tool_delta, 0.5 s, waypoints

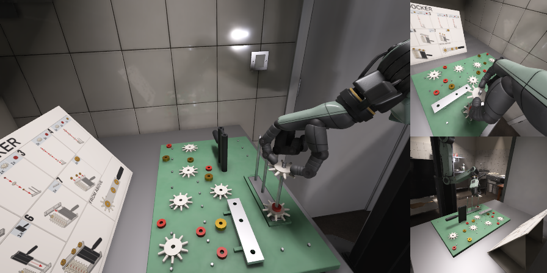R 156 259 334, -28 93 -22, -62 0 78, 17, tips 23 31 129, 23 80 131, 8 54 76, -14 51 68. Base. Camera 422, -2 46 89, 100 4 0

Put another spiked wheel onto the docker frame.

R474500568500500500485t500502498i500494498m500500500r500500500 B500500500
